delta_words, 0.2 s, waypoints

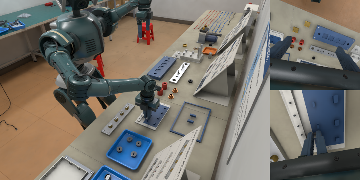R 40 705 709, 1 100 1, 87 0 -49, 9. L 39 403 1092, 0 100 0, 39 0 92, 110. Base. Camera 725, -2 60 80, 100 3 0

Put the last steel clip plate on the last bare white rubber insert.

R down 1 ccw 11 open 1 L right 0
